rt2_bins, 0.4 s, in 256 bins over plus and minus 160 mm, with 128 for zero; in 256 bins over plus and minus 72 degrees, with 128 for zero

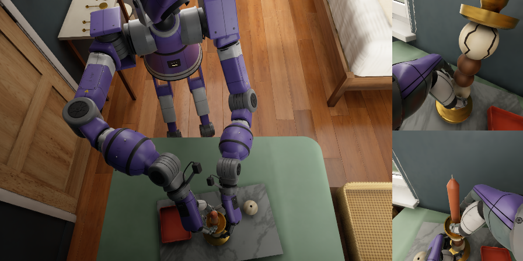R 691 19 1040, 12 55 -83, 98 -22 -1, 12, tips 16 28 124, 15 66 126, 7 44 65, -10 41 58. L 690 25 862, 34 -63 -70, -88 -47 0, 29, tips 15 -17 125, 16 -77 125, 7 -45 63, -10 -43 56. Base. Camera 813 16 1828, -48 1 -88, 19 98 -9

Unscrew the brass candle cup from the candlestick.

0 130 128 129 128 127 164 255 127 123 129 127 135 130 128 129 128 128 129 127 128 128 128 128 128 128 218 128 128 128 128 128 128 128 128 128 128 128 128 128 128 128
